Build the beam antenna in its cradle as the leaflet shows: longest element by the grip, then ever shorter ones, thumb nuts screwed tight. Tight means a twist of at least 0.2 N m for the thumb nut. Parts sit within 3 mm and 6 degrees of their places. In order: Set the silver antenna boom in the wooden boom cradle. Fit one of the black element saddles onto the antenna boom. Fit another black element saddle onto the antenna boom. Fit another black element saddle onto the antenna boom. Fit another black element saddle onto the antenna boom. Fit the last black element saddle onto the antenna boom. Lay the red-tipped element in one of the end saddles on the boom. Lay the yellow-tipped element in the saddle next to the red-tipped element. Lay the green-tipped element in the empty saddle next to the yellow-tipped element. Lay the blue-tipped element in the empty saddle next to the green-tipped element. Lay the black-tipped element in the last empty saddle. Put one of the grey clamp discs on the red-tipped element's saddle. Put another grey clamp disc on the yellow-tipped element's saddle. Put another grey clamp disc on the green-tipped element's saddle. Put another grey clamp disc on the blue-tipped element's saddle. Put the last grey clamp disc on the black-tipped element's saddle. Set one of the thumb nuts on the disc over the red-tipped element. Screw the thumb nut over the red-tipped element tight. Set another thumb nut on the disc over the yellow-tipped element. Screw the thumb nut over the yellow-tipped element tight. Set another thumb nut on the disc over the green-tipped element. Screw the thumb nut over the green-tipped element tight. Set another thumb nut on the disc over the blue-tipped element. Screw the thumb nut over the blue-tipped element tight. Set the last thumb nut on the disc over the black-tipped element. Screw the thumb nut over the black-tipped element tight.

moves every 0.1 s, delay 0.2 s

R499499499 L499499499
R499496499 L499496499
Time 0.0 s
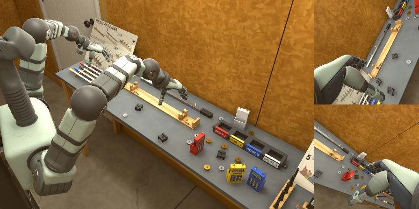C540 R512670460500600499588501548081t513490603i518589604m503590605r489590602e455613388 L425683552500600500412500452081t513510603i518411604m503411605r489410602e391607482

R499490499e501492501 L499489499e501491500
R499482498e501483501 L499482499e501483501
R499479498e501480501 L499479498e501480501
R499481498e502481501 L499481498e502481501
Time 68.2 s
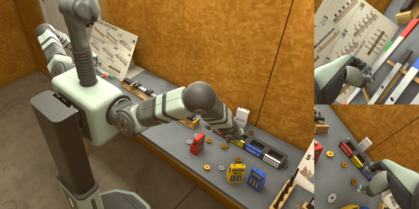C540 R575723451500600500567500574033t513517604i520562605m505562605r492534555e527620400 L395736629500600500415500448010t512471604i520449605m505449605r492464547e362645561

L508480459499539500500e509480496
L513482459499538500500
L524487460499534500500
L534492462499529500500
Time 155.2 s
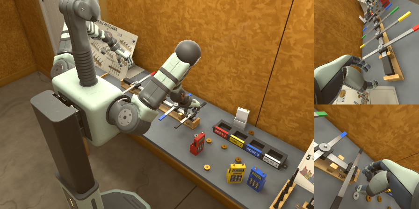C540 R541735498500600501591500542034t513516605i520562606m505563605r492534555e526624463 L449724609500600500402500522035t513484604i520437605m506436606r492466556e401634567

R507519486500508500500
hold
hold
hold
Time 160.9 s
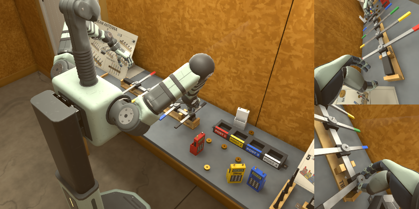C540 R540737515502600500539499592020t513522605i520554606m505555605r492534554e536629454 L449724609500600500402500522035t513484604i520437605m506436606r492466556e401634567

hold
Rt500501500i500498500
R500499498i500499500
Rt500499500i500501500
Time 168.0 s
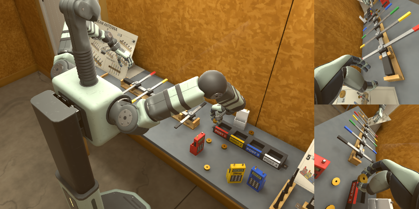C540 R565725488500600500460500591020t513523604i520556605m505555605r491536547e541629428 L449724609500600500402500522035t513484604i520437605m506436606r492466556e401634567

Rt501507498 B500514500
R498498501500500500500t501509498i499495499m500497499 B500522500
Rt501508498 B500530500
B500537500
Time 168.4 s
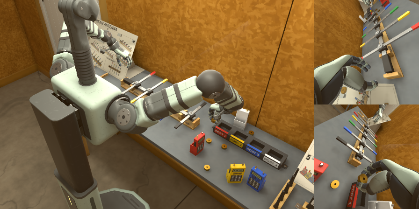C540 R560725492500600500460500591020t513523604i520556605m505555605r491536547e537629432 L444724613499600500402499522035t513484604i520437605m506436606r492466556e397634571

Rt501507499 B500543500
B500548500
B500553500
Rm500498499 B500557500
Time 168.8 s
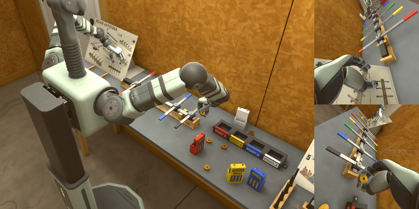C540 R545725506500600500460500591020t513522605i520556605m505555605r491536547e523629445 L429724627500600500402500522035t513484604i520437605m506436606r492466556e383634584

Rt501507498i500496499 B500560500
R498499500t501506499 B500563500
Rr500499501 B500564500
Rm500498500 B499564500
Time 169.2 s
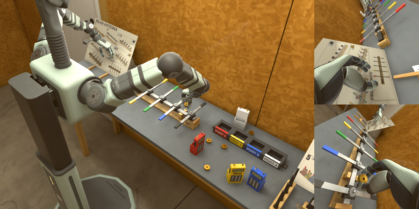C540 R525725525500600500460500591020t513522605i520556605m505555605r491536547e504629463 L409724646500600500402500522035t513484604i520437605m506436606r492466556e363634602

B499565500
B500564500
Rt501505498i499497499m500499499 B500560500
Rt501504499r501500501 B500558500
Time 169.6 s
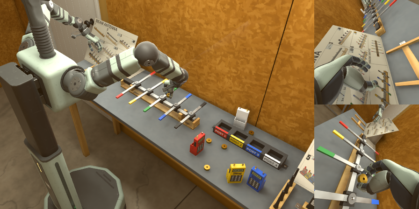C540 R506725542500600500460500591020t513522605i520556605m505555605r491535548e483629482 L390724663500600500402500522035t513484604i520437605m506436606r492466556e342634622

B500554500
Rt501506499i499496499m500498500 B500549500
Rt501509498i499495499m500497499 B500543500
Rt501510498i499494499r500500499 B500537500
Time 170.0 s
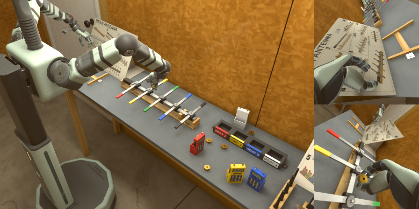C540 R487725560500600500460500591021t513522604i520556605m505555605r492535549e465629499 L370724681500600500402500522035t513484604i520437605m506436606r492466556e325634638

R501500497m500496499r499501498 B500531500
B500523500
Rt501508498m500497499 B500516500
Rt501507498 B500508500
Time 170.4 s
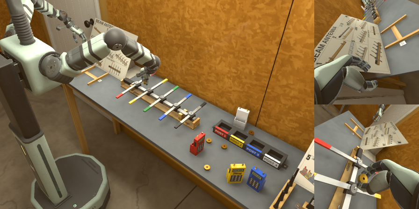C540 R477725569500600500460500591020t513523604i520556606m505555605r491536547e455629508 L361724690500600500402500522035t513484604i520437605m506436606r492466556e314634648

Rt500506499i500496499m500498500
Rt500506499r500499501
Rm500499500
Rt501505499r501499502
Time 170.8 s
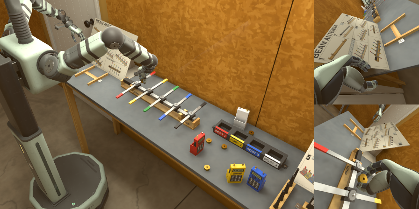C540 R477725569500600500460500592020t513522605i521556606m505555606r491536548e453630510 L361724690500600500402500522035t513484604i520437605m506436606r492466556e313634649

Rt501504499i499497499
hold
Rr500500501
hold
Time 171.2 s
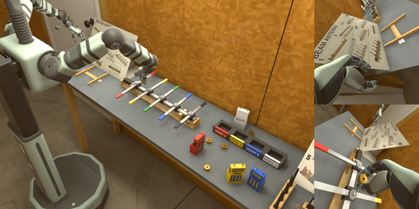C540 R477725569500600500460500591021t513522605i520556605m505555606r492535549e453629510 L361724690500600500402500522035t513484604i520437605m506436606r492466556e313634649

hold
R494500507500491500500t501506499
R487500516500481500500
R482503523500472500500m500498499
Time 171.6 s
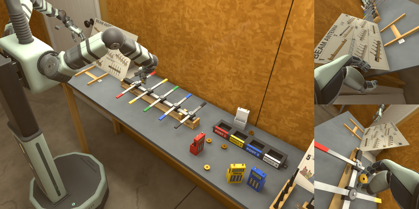C540 R475725571500600500451500587021t513522605i520556605m505555606r492535550e453630512 L361724690500600500402500522035t513484604i520437605m506436606r492466556e313634649

R480506527500468500500i499496499
R482508523500472500500
R486507515501480500500t501507498r500500499
R492503507501490500500t501508498i500495499m500497499
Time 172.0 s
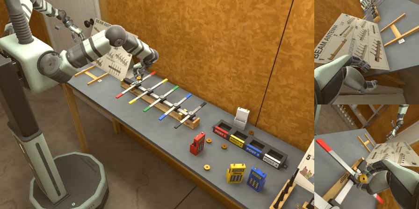C540 R469728581500600500421500562020t513522605i520556605m505555605r492535550e454635527 L361724691500600500402500522035t513484604i520437605m506436606r492466556e313634649

Rt501507498m500498499r500500498
R500499498500500500500t501506499r500500499
hold
R499500499
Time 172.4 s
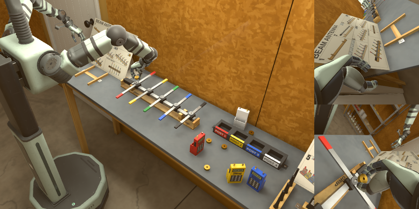C540 R467729583500600500416500554020t513523604i521556605m505555605r492535548e454637530 L361724690500600500402500522035t513484604i520437605m506436606r492466556e313634649

R498503499i499496499
R498506499499500501500
R498508498
R499509499
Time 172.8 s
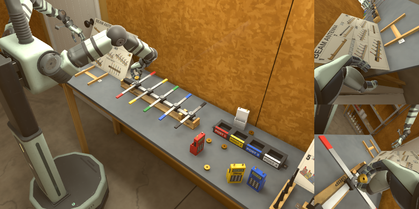C540 R466730583499600499416500554020t513522605i521556605m505555605r492535548e454638531 L361724690500600500402500522035t513484604i520437605m506436606r492466556e313634649

R499509499
R499507499
hold
hold
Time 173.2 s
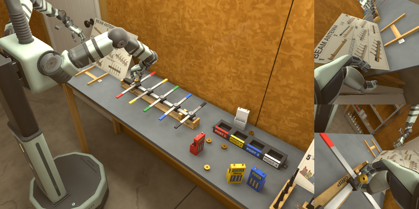C540 R466734583499600499416499554020t513523605i521556605m505555605r492535548e455640532 L361724690500600500402500522035t513484604i520437605m506436606r492466556e313634649

Ri499495499
hold
R500500498500504501500
R501500498500522501500t501507498
R501500498500542501500
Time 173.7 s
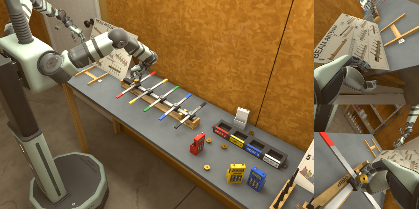C540 R466734583498600499420499560020t513523604i521556605m505555605r492535548e455640531 L361724691500600500402500522035t513484604i520437605m506436606r492466556e313634649

R501500497500551500500t501506499
R501500497500552500500t502505499e499487471
R501500498500552500500t502506499i499494498m500497499
R501500498500552500500i499493498r500501499
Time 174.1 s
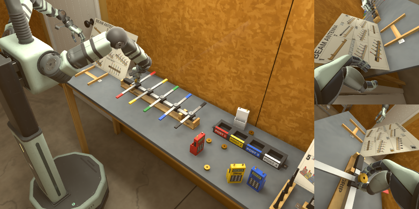C540 R466735583497600500475499597019t512524604i521556606m505555605r492535548e455634519 L361724690500600500402500522035t513484604i520437605m506436606r492466556e313634649

R500500498500552500500
R500500498500550500500
R500500498500546500500e491493528
R499500498500542500500t502505499i498494499m500499500
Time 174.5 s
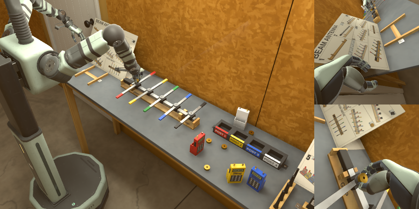C540 R466735582498600501558500582019t513524604i521556605m505554605r492536547e452628520 L361724690500600500402500522035t513484604i520437605m506436606r492466556e313634649

R499500498500541500500i498495499
R499500499500542500500r500499501
R498500499500543500500
R499501498500546500500
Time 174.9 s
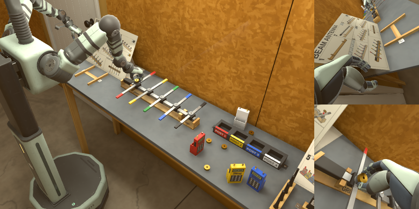C540 R466735582499600502592500540019t513523604i520556606m505554605r492536548e445626538 L361724690500600500402500522035t513484604i520437605m506436606r492466556e313634649

R499501498500551500500t502505499
R499500498500553500500
R499501498500554501500t502505499
R499501498499553501500r500500501e489526527
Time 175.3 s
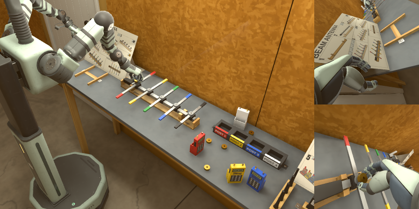C540 R466734582502600501594499466019t513523604i520556606m505554605r492535548e436632555 L361724691500600500402500522035t513484604i520437605m506436606r492466556e313634649

R498501498499552501500e484525528
R499501498500552501500e483526527
R499501499500553501500e485530523
R500501499500552500500
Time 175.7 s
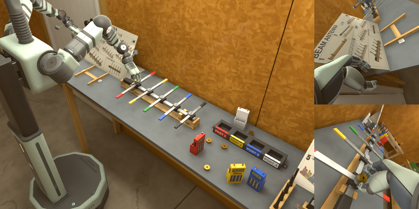C540 R465735582502600499531499405019t513522604i520555605m505553605r492535549e430642566 L361724691500600500402500522035t513484604i520437605m506436606r492466556e313634649

R501501499500550501500t501505499i500497499e495538514
R501500498500537501500t500502500i500499500
R500499497500520500500t501500500i500501500
R500500497500508500500t501499500m500501500
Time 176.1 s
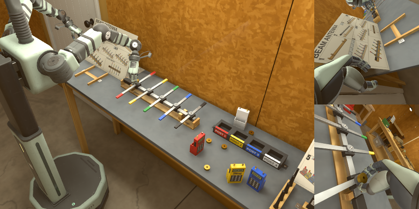C540 R465735583501600498471498404020t512522604i520556605m505553605r492535549e428655572 L361724691500600500402500522035t513484604i520437605m506436606r492466556e313634649

Ri500501500m500502500
Rt501499500i500501500
Rt501498500i500503500m500503500
Rt501494500i500506500m500507500r500500501
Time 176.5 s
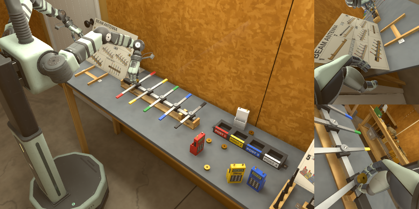C540 R465735583501600498465498407023t512520605i520557606m505555605r492535549e428656572 L361724691500600500402500522035t513484604i520437605m506436606r492466556e313634649

Rt501493500i500506500m500508500r500499503
R500499497t500496500r500499504
R500500496t500499500r500499504
R500500496r500499503
hold
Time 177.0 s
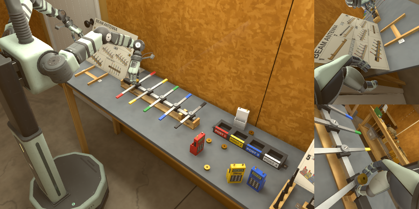C540 R466735583501600498465498406036t513514605i520563606m505563605r492534553e429656572 L361724690500600500402500522035t513484604i520437605m506436606r492466556e313634649

Rr500500501
hold
R500499498501494500500r500500501
R501498498502473501500
R501497498502454501500
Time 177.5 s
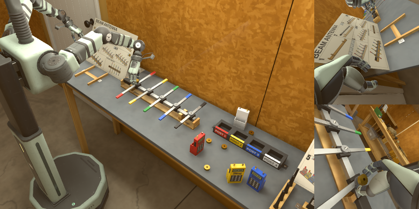C540 R466735583501600498468499405036t513514605i520563606m505563605r492534555e429655571 L361724691500600500402500522035t513484604i520437605m506436606r492466556e313634649

R500497498501447500500e494460490
R500498498501446499500
R500499498501447499500
R500499498500446499500
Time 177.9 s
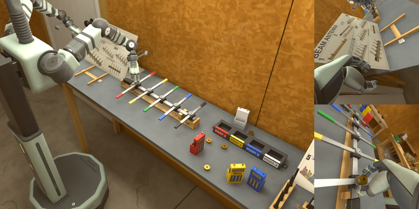C540 R466734582500600500542500409036t513515605i520563606m505563605r492533556e427639567 L361724690500600500402500522035t513484604i520437605m506436606r492466556e313634649

R501500499500447499500
R501500499501447499500
R501499499501447500500
R501499499501448499500
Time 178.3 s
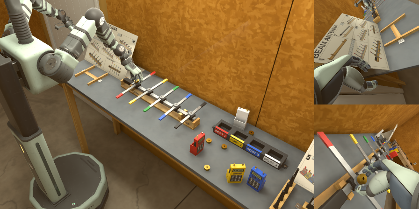C540 R467734582500600500595500470036t513515605i520563606m505563605r492533556e425627561 L361724691500600500402500522035t513484604i520437605m506436606r492466556e313634649

R502499499501451499500
R502499499500454499500
R502499499500456499500e525496467
R502499499501457499500
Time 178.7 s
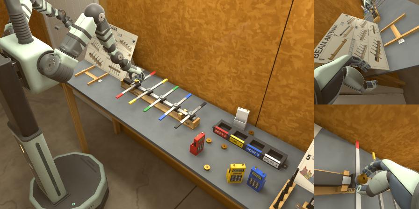C540 R466734583499600500593501536036t513515605i520563606m505563605r492533556e432621549 L361724690500600500402500522035t513484604i520437605m506436606r492466556e313634649

R501499499501456500500
R501499499500453500500
R501500499500449499500
R501500499500447500500
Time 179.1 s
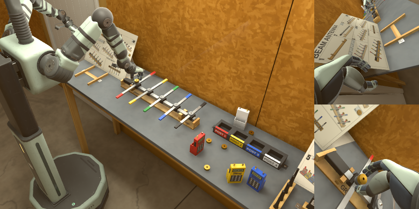C540 R466734583500600500542500591036t513515605i520563606m505563605r492533556e443622534 L361724690500600500402500522035t513484604i520437605m506436606r492466556e313634649

R500500499500446500500
R499500499500445499500
R499500499500445499500
R498500499500447500500
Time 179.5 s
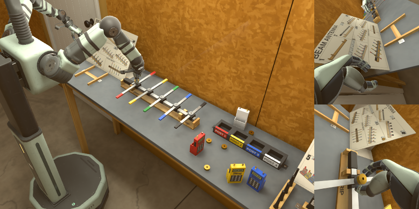C540 R466734583500600500461500592036t513515605i520563606m505563605r492533556e450631533 L361724690500600500402500522035t513484604i520437605m506436606r492466556e313634649

R498500498500447500500
R498500498499447500500
R498500498499446499500
R498500497500447499500
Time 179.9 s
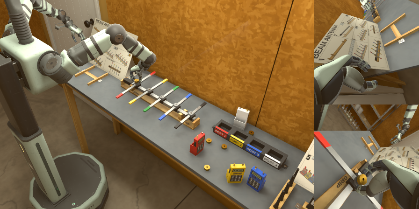C540 R466734583500600501406499534036t513515605i520563606m505563605r492533556e452644541 L361724690500600500402500522035t513484604i520437605m506436606r492466556e313634649

R498500497500447499500t499503500i500497500m500498501
R498500497499447499500t499505500i500494500m500496501
R498500498499454500500t500505500m500495500
R498499498499475500500t500505500i500494500m500494500
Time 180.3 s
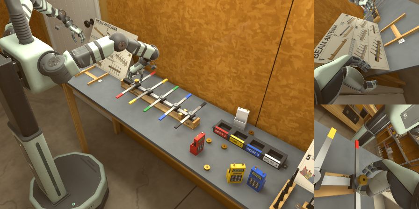C540 R466734583500600501407501463034t513516605i520562606m505563605r492533556e450656551 L361724690500600500402500522035t513484604i520437605m506436606r492466556e313634649

Rt500505500i500495500m500494500
R500499497500500500500t500502500i500499500m500499500
R499500497t501510497i499496498m500497498r500500499
R499500497500507500500r500500497
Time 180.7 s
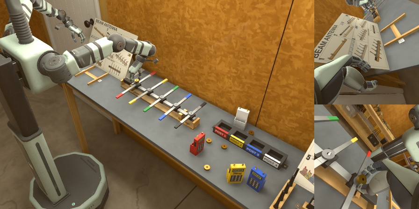C540 R466734583499600500424500434023t512520605i520555606m505555606r492533556e448658554 L361724691500600500402500522035t513484604i520437605m506436606r492466556e313634649

R500500498500527499500t501507498i499498499m500499499
R500500498500546500500t501509498i499496499m500499499
R500500498501553501500t503514496i499492498m500495498r500500498
R500500498501554500500t504518494i499490497m500493497r500500498
